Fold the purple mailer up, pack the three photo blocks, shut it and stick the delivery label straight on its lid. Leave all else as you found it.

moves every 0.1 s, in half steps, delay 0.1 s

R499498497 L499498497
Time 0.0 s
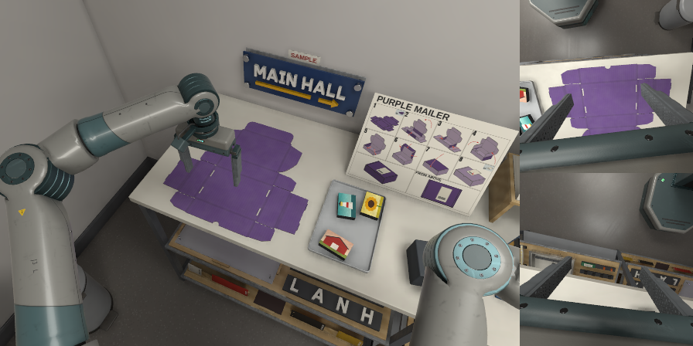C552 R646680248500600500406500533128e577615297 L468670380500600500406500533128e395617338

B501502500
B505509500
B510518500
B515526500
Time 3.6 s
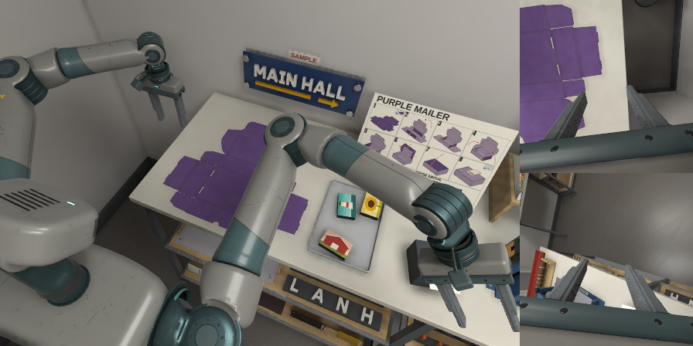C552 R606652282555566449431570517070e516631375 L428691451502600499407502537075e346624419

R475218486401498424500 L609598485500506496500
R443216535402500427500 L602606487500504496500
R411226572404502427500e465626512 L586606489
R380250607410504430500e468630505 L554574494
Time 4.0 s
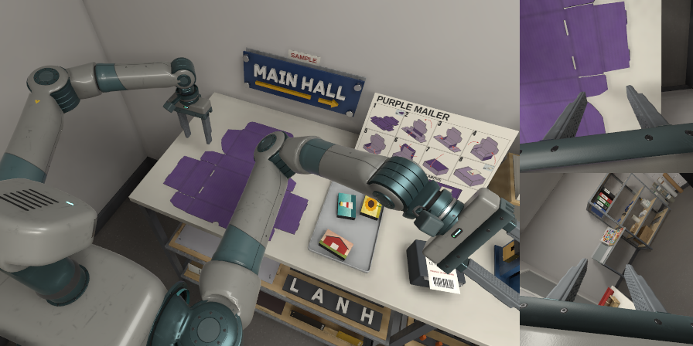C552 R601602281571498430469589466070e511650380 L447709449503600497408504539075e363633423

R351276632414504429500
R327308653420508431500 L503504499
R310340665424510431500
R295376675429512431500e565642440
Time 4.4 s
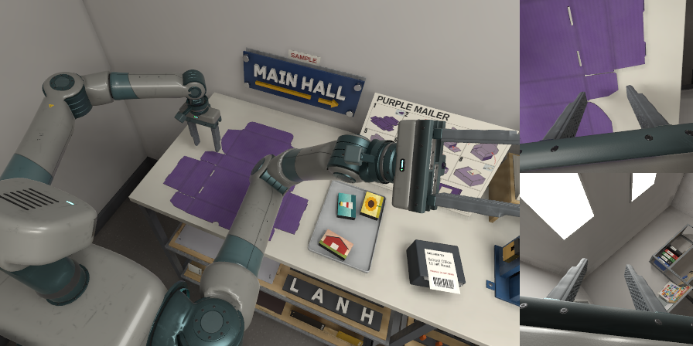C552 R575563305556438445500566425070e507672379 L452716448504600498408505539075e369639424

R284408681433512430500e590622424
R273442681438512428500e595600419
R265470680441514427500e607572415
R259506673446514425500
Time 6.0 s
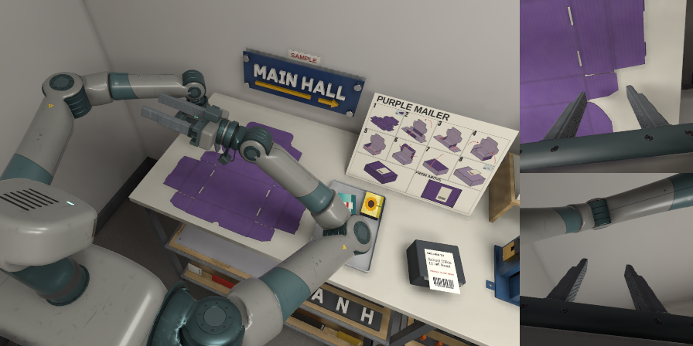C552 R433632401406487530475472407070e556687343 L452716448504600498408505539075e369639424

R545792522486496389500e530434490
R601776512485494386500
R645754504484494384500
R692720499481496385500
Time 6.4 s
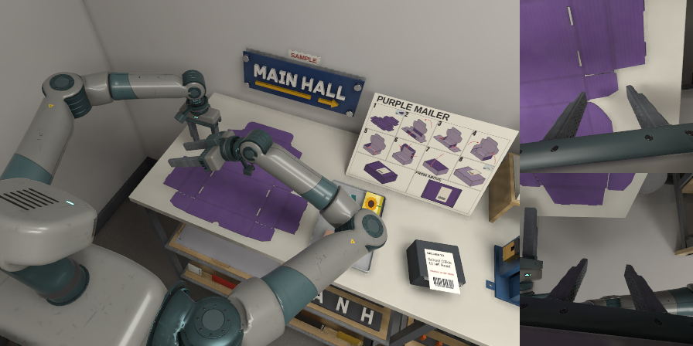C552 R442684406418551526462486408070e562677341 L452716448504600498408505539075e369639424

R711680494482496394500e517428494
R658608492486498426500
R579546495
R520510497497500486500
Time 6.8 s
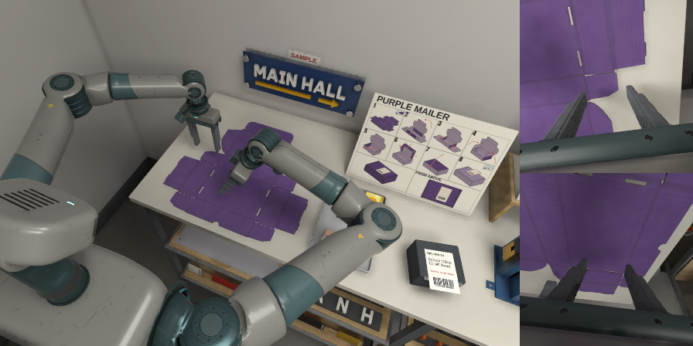C552 R474713405458589517460499408070e566666338 L452716448504600498408505539075e369639424

hold
hold
hold
hold
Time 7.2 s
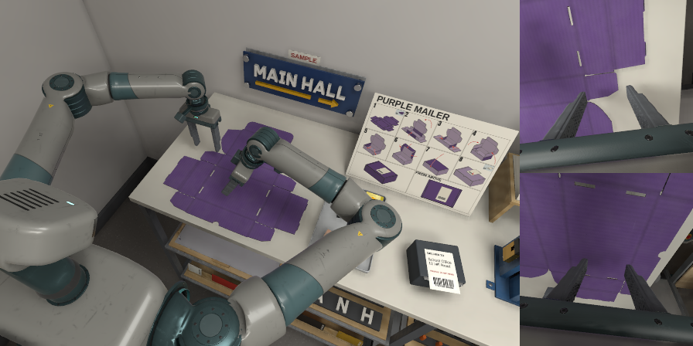C552 R475714405461591516460499408070e566665339 L452716448504600498408505539075e369639424

R494496498
L497496497
R494496498
hold
L499498497
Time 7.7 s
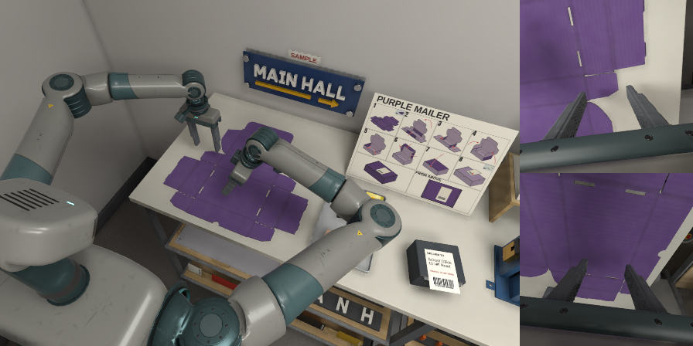C552 R475714405461591516460500408070e565664339 L452716448504600498408505539075e368639424

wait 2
R500516494 L500510496
R502536490 L500522494501502498500
R503552488500502500500 L501530492
R503554488 L503530493e510514502
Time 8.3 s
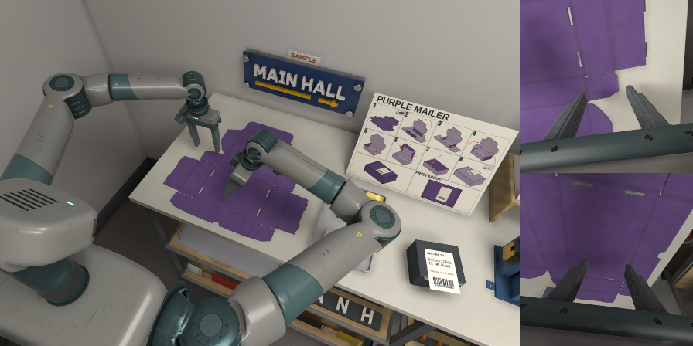C552 R475716404461591516460499408070e566666338 L452718448505600498408505540075e368640424

R502546490 L503530493
R500540494 L502530490
R499532497 L500520494
R498528499
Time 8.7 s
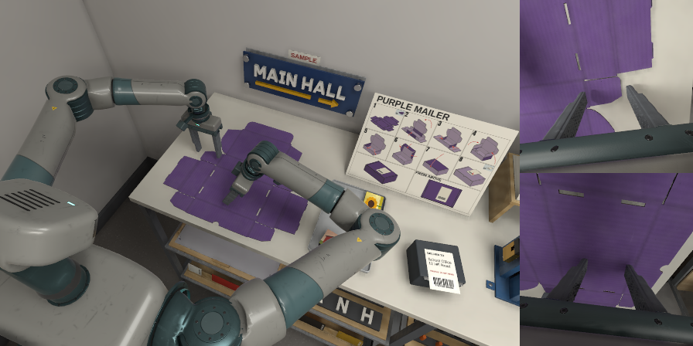C552 R476725402461591517460499408070e566671336 L453724447505600498409505540075e369642424

R498516499
hold
hold
hold
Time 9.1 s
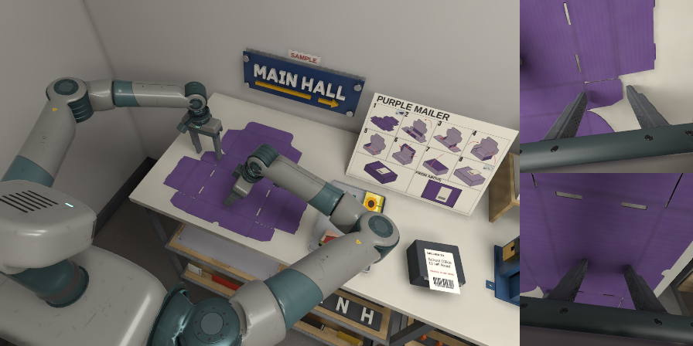C552 R476727402461590517460500409070e566673336 L453725446505600498409505540075e369643424

hold
hold
L499498502
hold
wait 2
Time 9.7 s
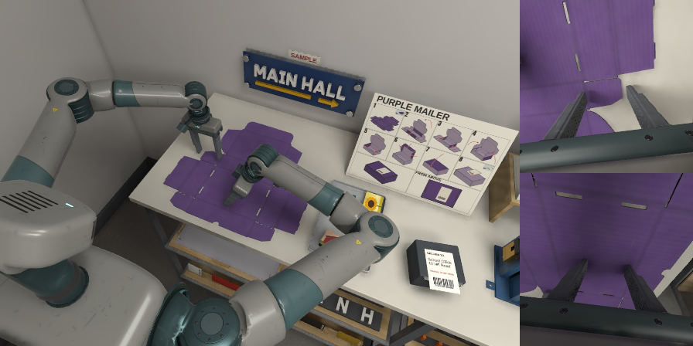C552 R476727402461590517460500409070e566673336 L453725447505600498409505540075e369643424

R499516497 L500508500
R499518497 L500518500
L498522499
L498516499
L503508497
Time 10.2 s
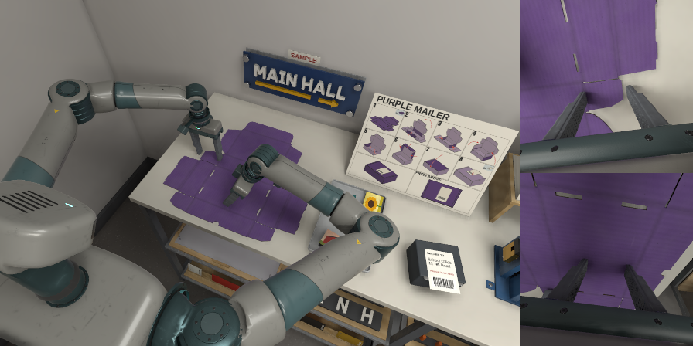C552 R476727402461590517460500409070e566673336 L453728447505600498409505540075e369645424

L508504497
L511502494
L514502493
L511496494499502497500
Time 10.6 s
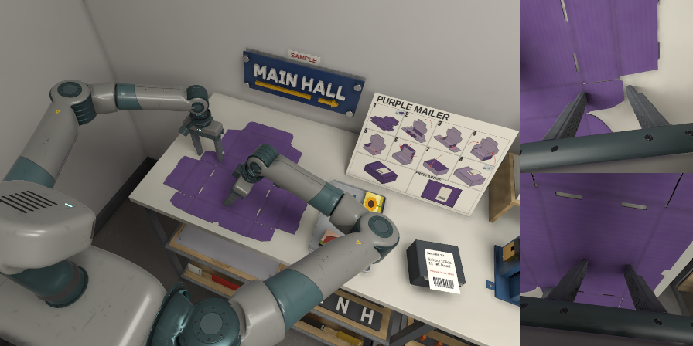C552 R476727402461590517460500409070e566673336 L454728446504600499408505540076e371645424

L508490497498500495500
L506474496496500490500
L509460495493500486500
L516448491493500484500
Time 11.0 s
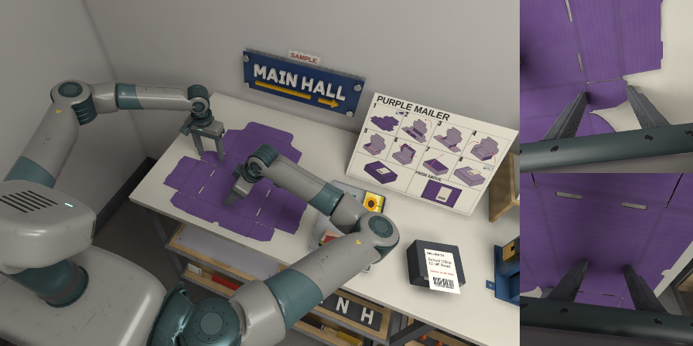C552 R476727402461590517460500409070e566673336 L455727446506600498409507540076e370645424

L524444488493500484500
L532444485493502484500e496484499
L532454485493502484500
L503480499
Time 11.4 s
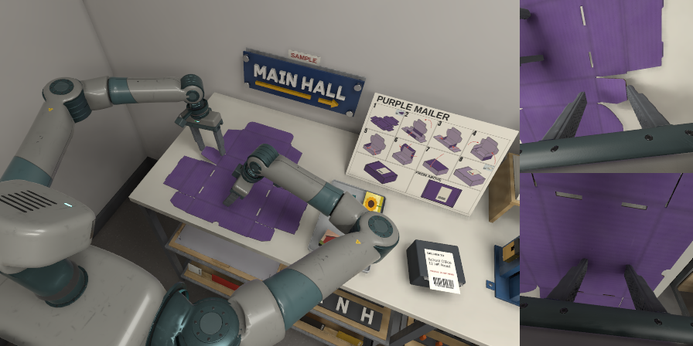C552 R476727402461590517460500409070e566673336 L458717445514599494410516540076e367643424

L469510513
L453540520
L464554514
R499518497 L493548502493500497500
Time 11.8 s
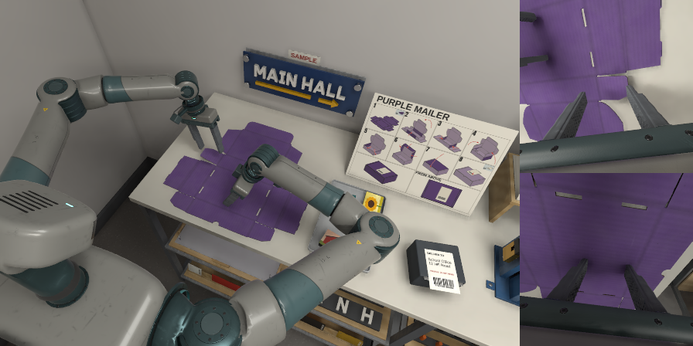C552 R476727402461590517460500409070e566673336 L455717446519598492411520540075e362644424

L516528491486500499500
L530494488475502497500
L532474485467504497500e556514501
Re497504501 L535466482462504502500e576508498
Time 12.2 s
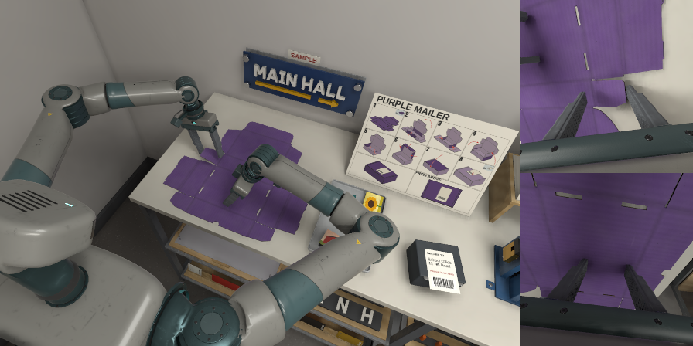C552 R476727402461590517460500409070e566673336 L456723445520597484411525538076e364650425

L537476476464506509492
L534494473470508527500
L527510474477510541482
L514520480485510548500
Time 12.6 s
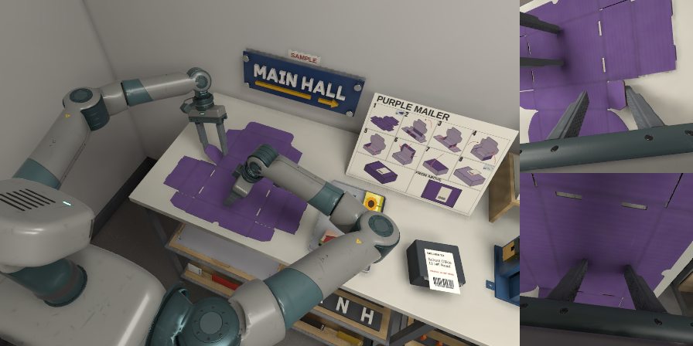C552 R476727402461590517459500409070e566672336 L461719442513592462411527535068e380651424

L501524486492510546481
L492518493499508536500
L488508497504506523468
hold
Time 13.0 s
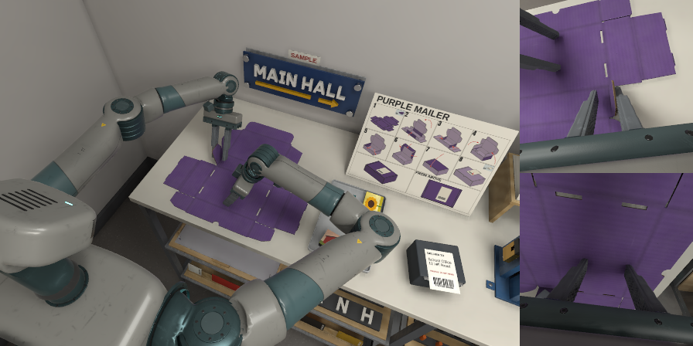C552 R476727402461590518459500409070e566672336 L463723439486588455408505539032e406654417

hold
hold
hold
hold
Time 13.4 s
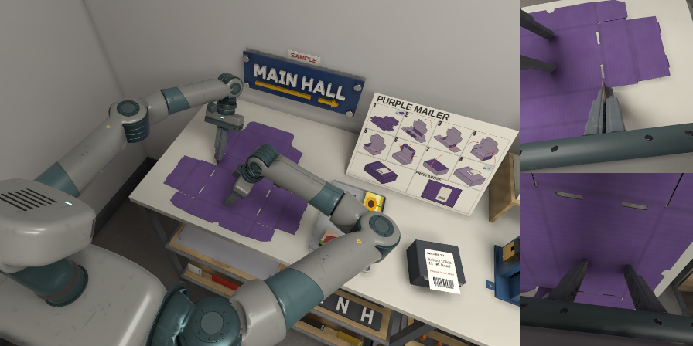C552 R476727402461590517459500409070e566672336 L462723440481588457409500540002e408654416

R499486497
R499460497 L494500498500500500500
R495452502501498503500 L481500503500498500500
R488462504502496505500 L461500510500496500500
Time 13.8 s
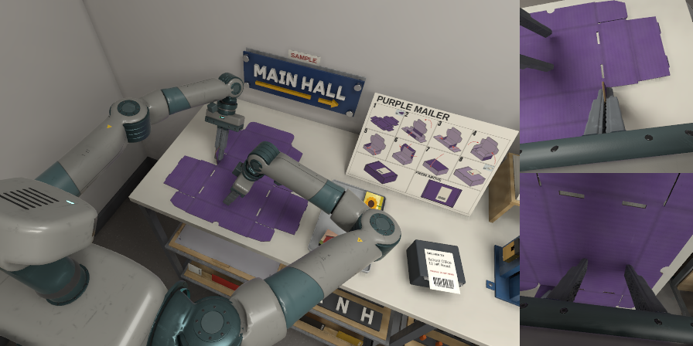C552 R476723403461590517459500409070e566671336 L462723440481588457409500541002e408654416

R479478509503494508500 L436500520500494500500
R474478516504492510500 L418500528500492500500e428496525
R472478517504490510500 L409500533500490500500e425496522
R472478517504490512500 L407500534500490500500e426496518
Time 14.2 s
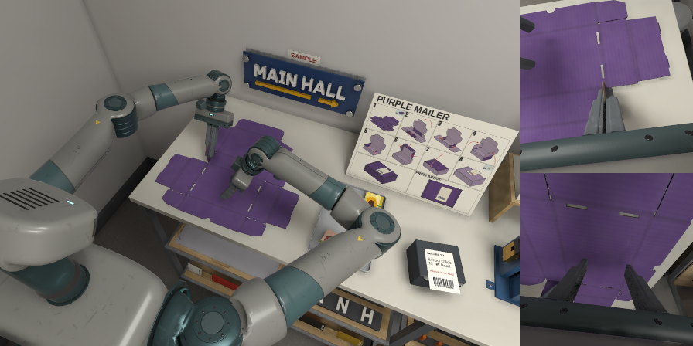C552 R473719405455588517463500407070e566670337 L451723444483588456407500537002e398653420

R472480517506490513500 L408500532500490500500e429500517
R473480515506492513500 L410500531500490500500e432502514
R476482512504492510500e496506505 L423500525502492501500e447500509
R481486510503494508500e492506510 L441500519502494501500
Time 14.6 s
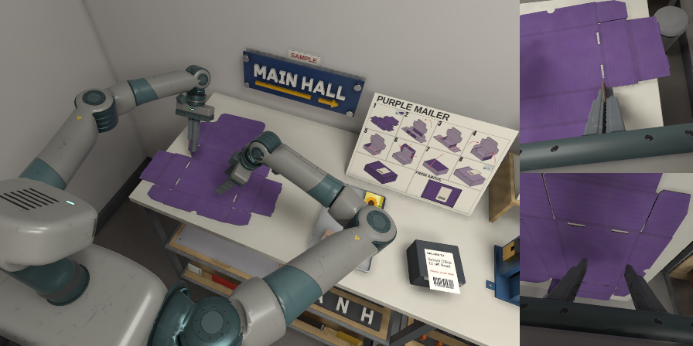C552 R468715408448584517469500405070e564671339 L435723450486588455405501531002e383652423

R490492504 L464500509
R497494503501500503500 L486500503500498500500
L496500499
hold
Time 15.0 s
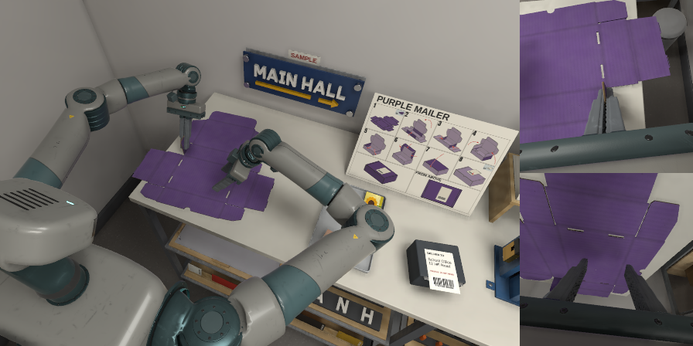C552 R466714409445582517471500404070e564671340 L429723453487588455404501529002e377651424

hold
hold
hold
R499500497
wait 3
R527492498500496504535 L498498495514500497500
R555486498503494510500 L497496492528500494500
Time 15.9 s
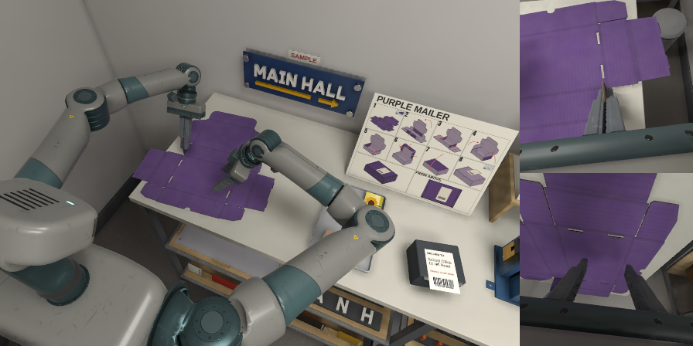C552 R467714409445582517471500404070e564672339 L429723453487588455404500529002e377651424

R567482499504494512500 L496496490541500488500
R561484498504494512500 L494496487549500485500
R555486498502494512500 L494498487554500483500e394458490
R556486499503494510500 L493500486561500481500e396458485
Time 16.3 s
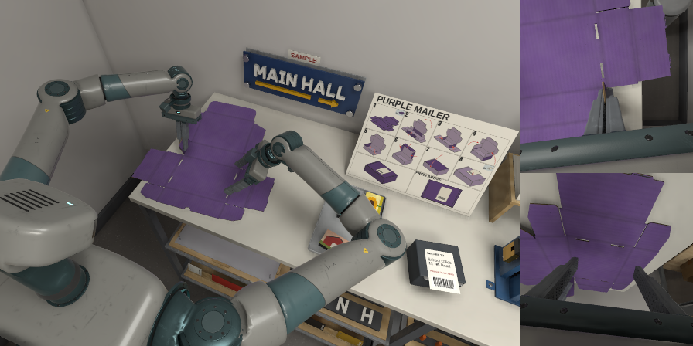C552 R478711409438577516475500403105e569673331 L429722451493598480404499528002e362645424

R561486498503494510500 L493500484566500479500e406464482
R563484504504494512500 L492504482569502478500
R565484509503494514500 L492506482571502479500e436480483
R559486519502494512500 L493508480569502478500e453498488
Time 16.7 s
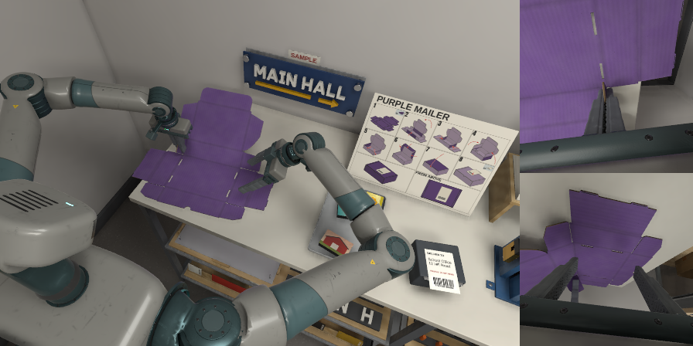C552 R489709409432572515479500402105e572674325 L428721449506597523404499528002e343638421

R549490539 L494512478566502479500
R534494550 L495512481557502482500
R516496536 L498508484535502488500
R504498517
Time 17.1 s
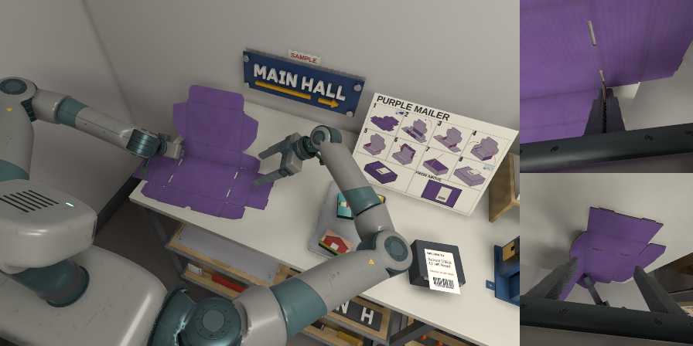C552 R498707416429569513481499402105e572675326 L427722446518578560404501529002e336640420

hold
hold
hold
hold
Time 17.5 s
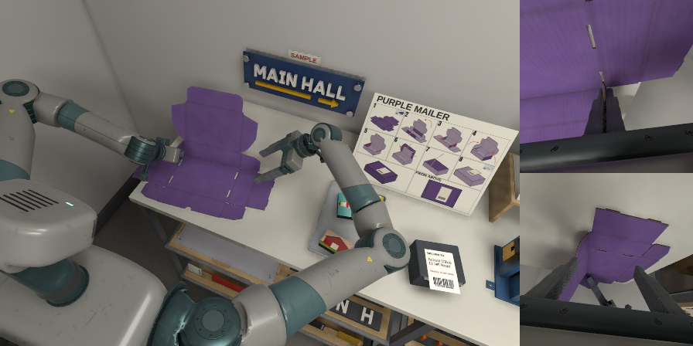C552 R498707417429569514481500402105e571675327 L427722445519576562404501529002e336642420

R506502533500498500500
R509506564e466496558
R482522568500498504500e458510563
R445538547502500507500e462526547
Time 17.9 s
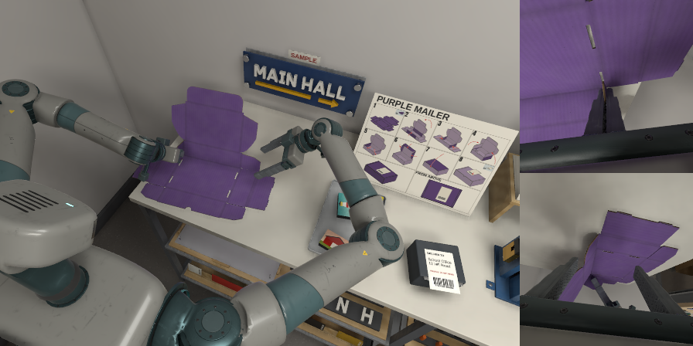C552 R500708424429569513482499402105e568675332 L427722445519576562404501529002e336642420

R415554524503500510500e466544532
R406560514503500508500
R411562508502500505500
R423558504
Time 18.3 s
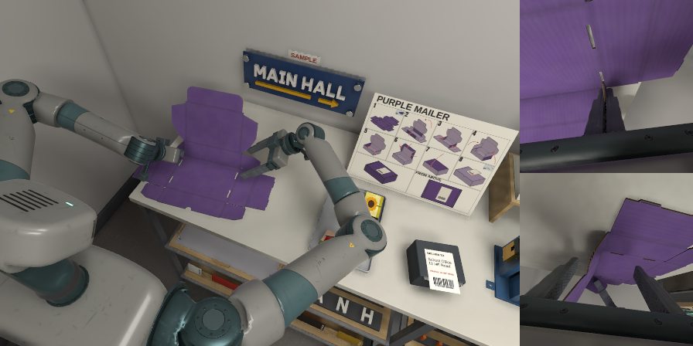C552 R485718429425565513482499402105e562681339 L427722445519576562404501529002e336642420

R448548501
R471540497
R488532497502502501500
R497530497 L498506499500500500522
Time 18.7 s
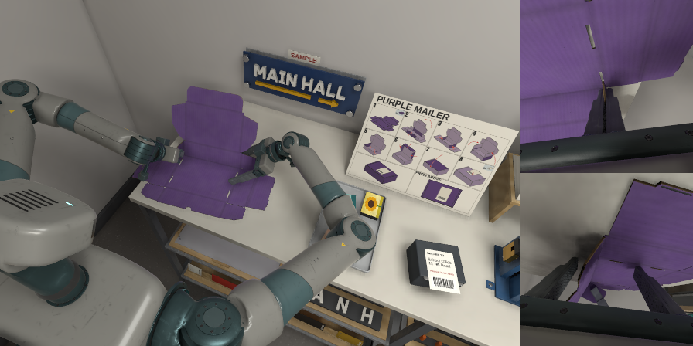C552 R476726429425564513482500402105e558688341 L427722445519576562404501529002e336642420

R499530497
R499530497501500496493
R498528495 L501500503
R494528489504500495483
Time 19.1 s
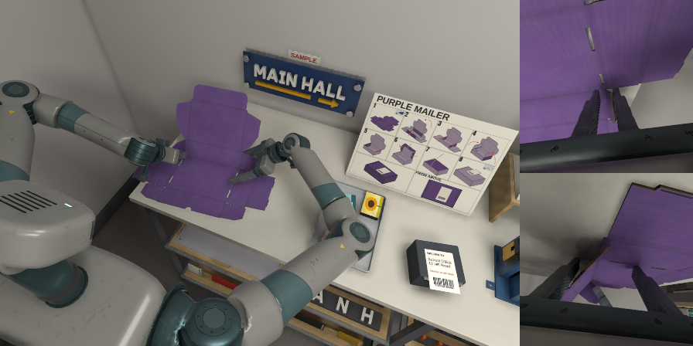C552 R476726429423563513481498402099e557689341 L427723445520576562404501529024e336643420

R492528482
R488528476505498493484
R487528473505498493500
R484530474
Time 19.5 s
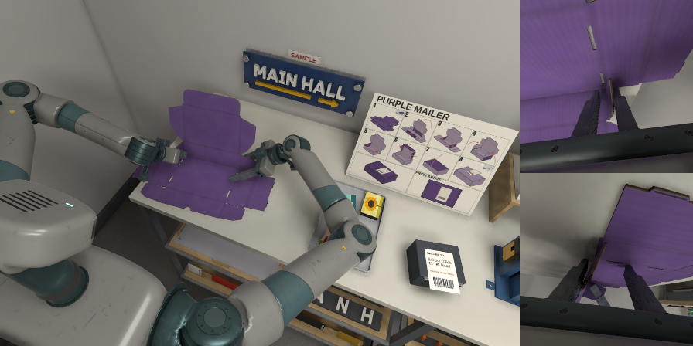C552 R476726427423562513481498402068e558689339 L427723445519576562404501529024e336643420

R487530480
hold
hold
hold
